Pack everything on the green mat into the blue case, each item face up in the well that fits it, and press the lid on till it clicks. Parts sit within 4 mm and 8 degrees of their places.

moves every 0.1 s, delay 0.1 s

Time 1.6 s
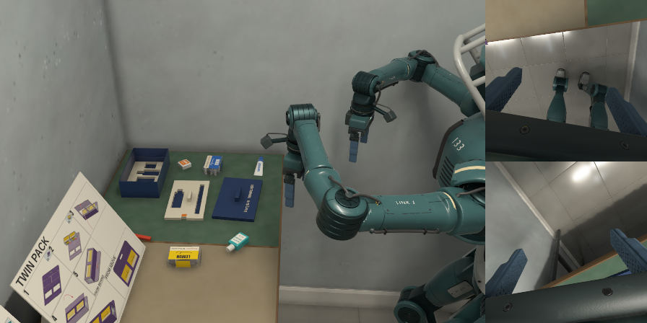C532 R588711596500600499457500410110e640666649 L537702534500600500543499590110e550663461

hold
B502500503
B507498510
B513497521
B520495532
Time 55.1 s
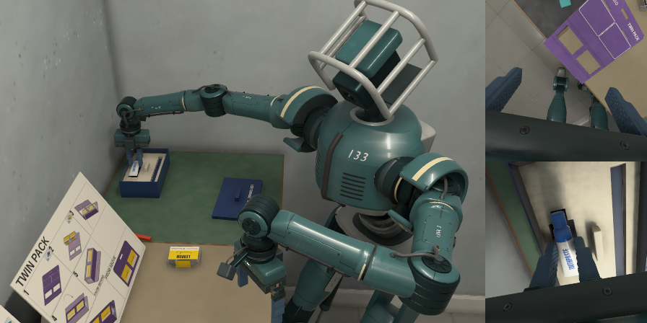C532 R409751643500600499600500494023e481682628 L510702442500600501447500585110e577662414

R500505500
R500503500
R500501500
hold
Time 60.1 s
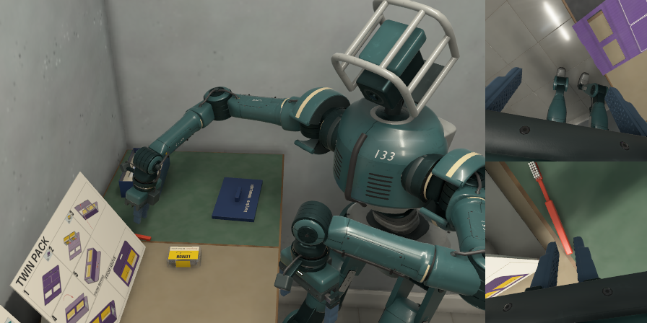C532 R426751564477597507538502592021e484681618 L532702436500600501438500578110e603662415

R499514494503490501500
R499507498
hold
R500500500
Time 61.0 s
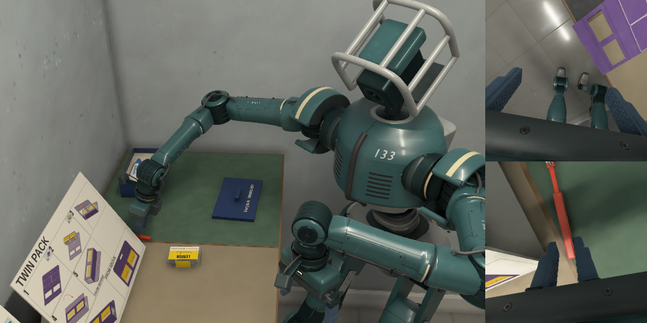C532 R426757563476597507530500595021e483682616 L532702436500600501438499578110e603662415

R500516500
R500514501
R500510501
hold
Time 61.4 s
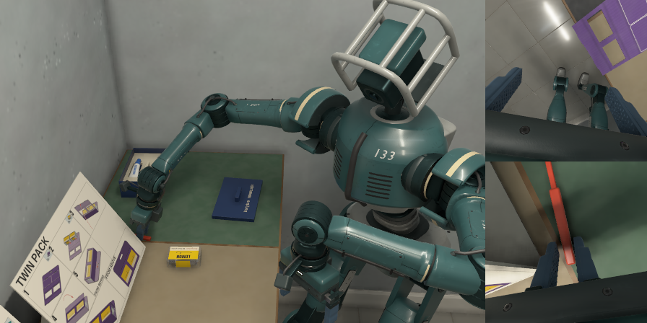C532 R426762563476597507530500595021e483684615 L532702436500600501438500578110e603662415

hold
R500500499500500501479
hold
hold
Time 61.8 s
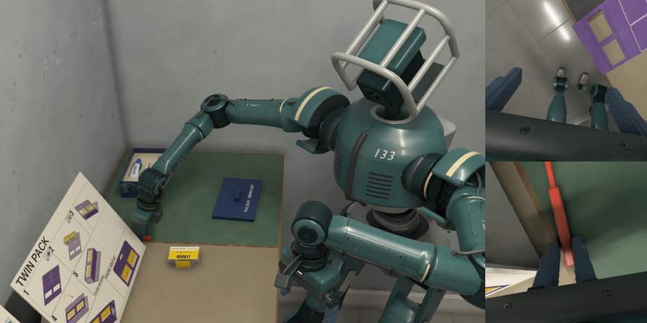C532 R426763563475597507530500595013e483684615 L532702436500600501438500578110e603662415

hold
hold
hold
R500489501
R500477502500501499500
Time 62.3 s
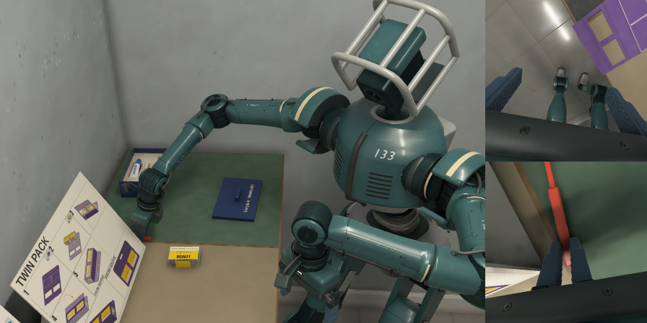C532 R426761563475597507530500595012e483684615 L532702436500600501438500578110e603662415

R500464505499506499500
R501458511499512498500
R500455522498519498500
R500459531498523498500
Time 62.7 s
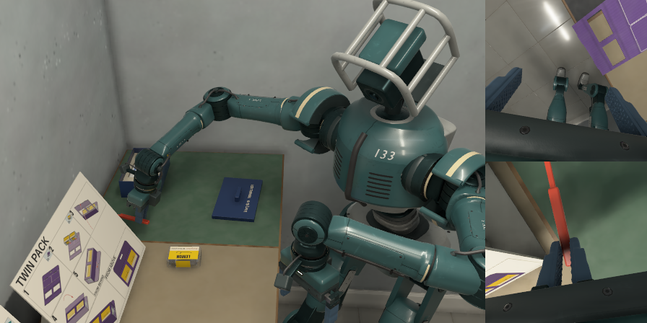C532 R426744568478597509546502589012e485679620 L532702436500600501438499578110e603662415

R500467541499525497500
R500475548500526497500
R499483553500527498500
R499489554500526499500
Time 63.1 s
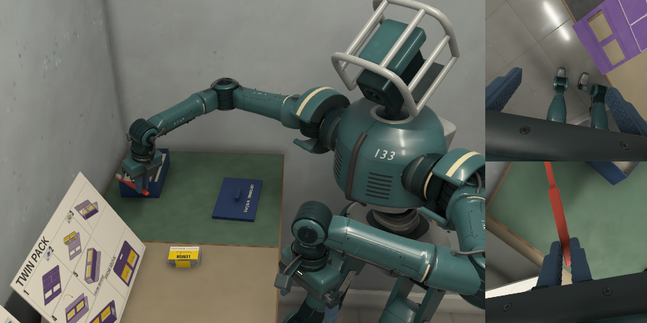C532 R426732588487598515576500565012e491676628 L532702436500600501438499578110e603662415

R499494556501526500500
R499500556501526499500
R499507555502526500500
R499513552503525500500
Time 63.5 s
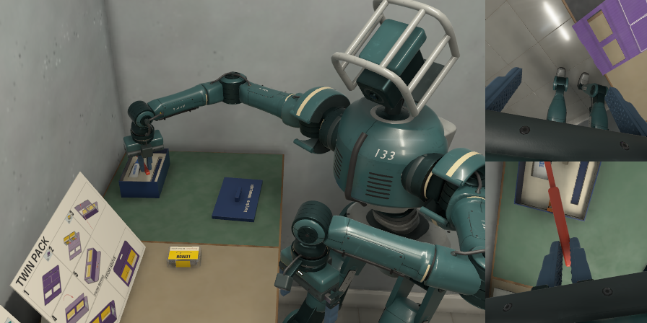C532 R425732612495598520595499530012e496674634 L532702436500600501438499578110e603662415

R500522543503524501500
R500529531503522501500
R500530519503516501500
R500527509502510501500
